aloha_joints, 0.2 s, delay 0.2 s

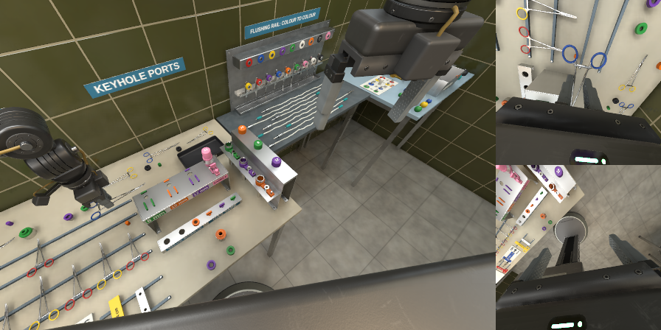R joints 144 35 -89 130 -83 55 -171, 328 -204 523, 0 0 -100, 0 -100 0, 110. L joints 100 53 -119 110 -68 -2 84, 465 383 155, 1 0 -100, 88 47 1, 20. Torso joints 832. Base. Camera 124 -10 701, 61 -9 -79, -14 -99 0
[1.753, 0.921, -2.081, 1.927, -1.187, -0.028, 1.464, 0.18, 2.519, 0.604, -1.554, 2.262, -1.456, 0.952, -2.987, 1.00, 0.832, 0.000, 0.000, 0.000]

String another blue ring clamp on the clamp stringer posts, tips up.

[1.782, 1.257, -2.119, 2.278, -1.261, -0.172, 1.466, 0.15, 2.519, 0.603, -1.553, 2.264, -1.455, 0.952, -2.983, 1.00, 0.832, 0.000, 0.000, 0.000]
